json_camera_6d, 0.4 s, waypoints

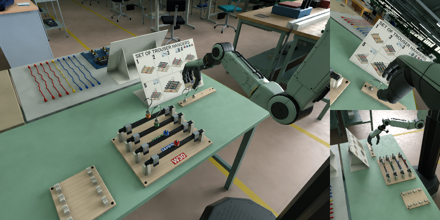R 134 -141 1056, -8 73 68, -58 -59 57, 40, tips 20 26 149, 27 86 150, 6 85 150, -16 86 145. Base. Camera 709, 2 -77 -63
{"arm": {"position": [0.134, -0.141, 1.056], "rotation": [-0.812, 0.349, -0.469, -0.579, -0.586, 0.567], "gripper": 0.040, "thumb": [0.020, 0.026, 0.149], "index": [0.027, 0.086, 0.150], "middle": [0.006, 0.085, 0.150], "ring": [-0.016, 0.086, 0.145]}, "base": [0.000, 0.000, 0.000]}

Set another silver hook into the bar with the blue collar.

{"arm": {"position": [0.171, -0.158, 1.113], "rotation": [-0.798, 0.367, -0.479, -0.598, -0.581, 0.552], "gripper": 0.040, "thumb": [0.020, 0.028, 0.149], "index": [0.027, 0.084, 0.150], "middle": [0.006, 0.084, 0.150], "ring": [-0.016, 0.085, 0.145]}, "base": [0.000, 0.000, 0.000]}
